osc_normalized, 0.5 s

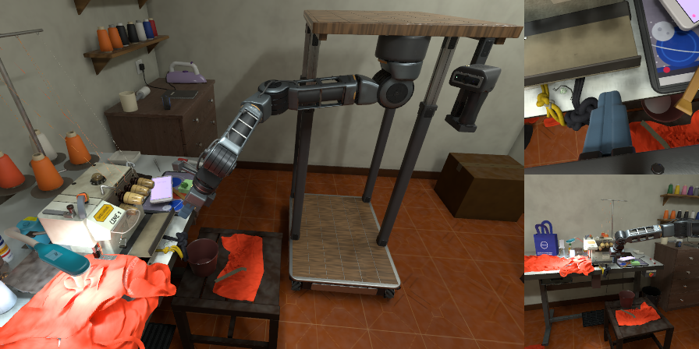R 693 -641 823, 0 -55 -84, -100 0 0, 0. Camera 1309 -358 1376, -84 -7 -54, -9 100 1

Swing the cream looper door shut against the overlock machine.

[-0.044, -0.113, -0.232, 0.074, -0.003, -0.001, 0.99]
